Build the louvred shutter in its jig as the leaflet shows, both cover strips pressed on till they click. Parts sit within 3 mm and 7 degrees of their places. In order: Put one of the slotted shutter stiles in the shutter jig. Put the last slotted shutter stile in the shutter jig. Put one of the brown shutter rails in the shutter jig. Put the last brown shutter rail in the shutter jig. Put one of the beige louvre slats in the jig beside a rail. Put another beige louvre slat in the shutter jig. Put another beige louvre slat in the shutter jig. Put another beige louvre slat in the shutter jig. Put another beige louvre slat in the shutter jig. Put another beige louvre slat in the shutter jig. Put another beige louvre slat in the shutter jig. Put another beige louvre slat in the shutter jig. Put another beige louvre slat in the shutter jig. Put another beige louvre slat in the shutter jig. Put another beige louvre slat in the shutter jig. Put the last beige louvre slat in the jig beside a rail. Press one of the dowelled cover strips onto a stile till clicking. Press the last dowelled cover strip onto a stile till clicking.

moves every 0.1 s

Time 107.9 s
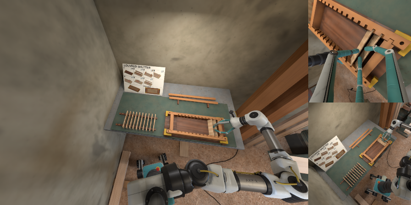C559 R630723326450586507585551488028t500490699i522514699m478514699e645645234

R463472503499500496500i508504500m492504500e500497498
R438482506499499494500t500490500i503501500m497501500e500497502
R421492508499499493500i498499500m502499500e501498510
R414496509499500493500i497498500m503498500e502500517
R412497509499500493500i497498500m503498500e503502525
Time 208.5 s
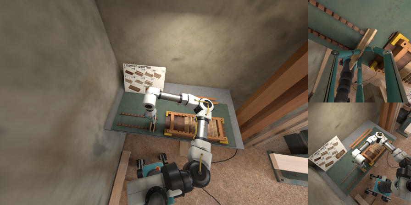C559 R501715341500600500599499486017t500496698i517511700m483511700e588656335

R585495491501499516500
R587498490501499516500
R586499490501499516500
R586499490501500515500
R586499491501500515500
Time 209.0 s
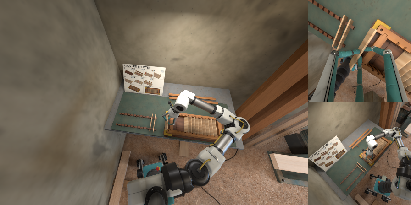C559 R533715338477597501596523487017t500496698i517511700m483511700e629658301

R586498491502500516500
R586498492502500516500e540471387
R585499492502500516500
R579501493502500515500
R570504493501500514500
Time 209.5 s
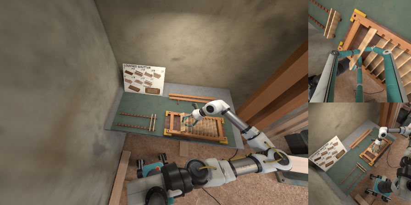C559 R566714335455589503589545488017t500496698i517511700m483511700e646647257

R546510495501499510500
R523514498501499506500
R505513500
R498508500500500501500
R496504499
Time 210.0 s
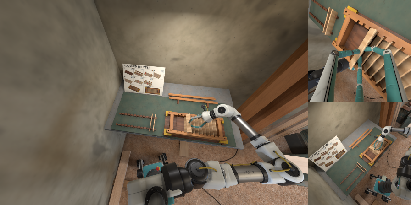C559 R577718334447585504584553489017t500496698i517511700m483511700e646645248

hold
hold
hold
hold
R497499499501500497500
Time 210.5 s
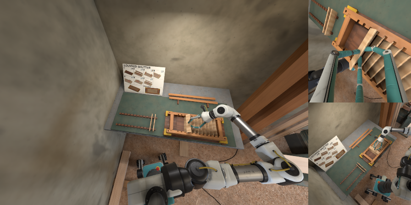C559 R577719334447585503584553488017t500496698i517511700m483511700e646645248

R495499500501500491500
R493500500501500489500
R494501500
R495502499
R496502499
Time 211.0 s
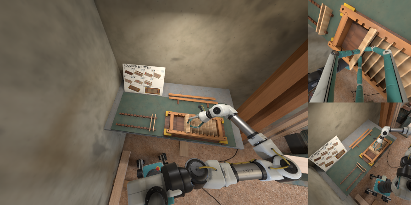C559 R576720335456589504589545489017t500496698i517511700m483511700e646645251

R496502500
R496502501
R496502501
R496503501
R495503499501501499500
